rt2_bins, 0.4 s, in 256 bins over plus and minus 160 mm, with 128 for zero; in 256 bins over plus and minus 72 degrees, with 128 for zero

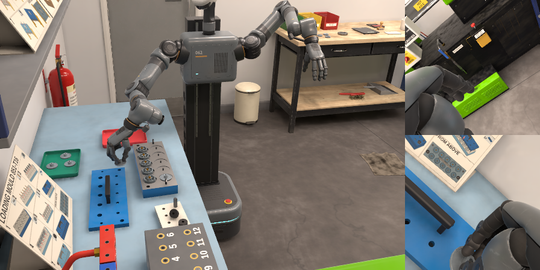R 650 -492 102, 0 2 -100, 14 -99 -2, 7, tips 17 33 124, 24 56 125, 6 58 124, -13 42 57. L 424 405 330, -1 0 -100, -100 -7 1, 96, tips 17 13 122, 29 -106 123, 6 -107 125, -18 -107 121. Base. Camera 2062 -456 928, -87 18 -46, 20 98 1

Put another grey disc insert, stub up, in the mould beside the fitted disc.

0 139 200 128 128 128 127 255 128 128 128 128 128 128 128 128 128 128 128 128 128 128 128 128 128 128 0 128 128 128 128 128 128 128 128 128 128 128 128 128 128 128
